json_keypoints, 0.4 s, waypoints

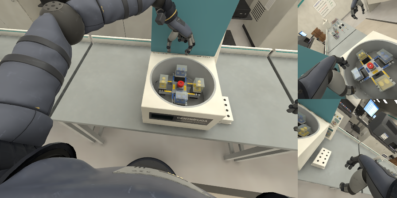R 376 -422 279, 0 0 -100, 99 -15 0, 50, tips 15 14 124, 24 78 125, 6 80 125, -10 41 66, -22 39 59. L 622 -14 294, 0 0 -100, -7 100 0, 63, tips 15 -8 124, 24 -85 125, 6 -85 125, -10 -41 66, -21 -39 59. Base. Camera 117 14 664, 51 11 -85, 21 -98 0
{"right": {"points": [376.1, -422.0, 399.3, 341.1, -416.9, 279.4, 410.4, -427.5, 279.2], "thumb": [14.8, 13.9, 124.2], "index": [24.0, 78.4, 124.8], "middle": [6.1, 79.6, 124.9], "ring": [-10.2, 40.7, 65.7], "little": [-21.6, 38.6, 59.2]}, "left": {"points": [621.5, -14.1, 413.9, 619.2, 27.5, 294.0, 624.9, -54.9, 293.8], "thumb": [14.8, -7.7, 124.4], "index": [24.1, -85.3, 125.0], "middle": [6.1, -85.2, 125.0], "ring": [-10.3, -40.8, 65.7], "little": [-21.2, -38.9, 59.4]}, "base": [0.0, 0.0, 0.000]}

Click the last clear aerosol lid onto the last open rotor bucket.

{"done": true}
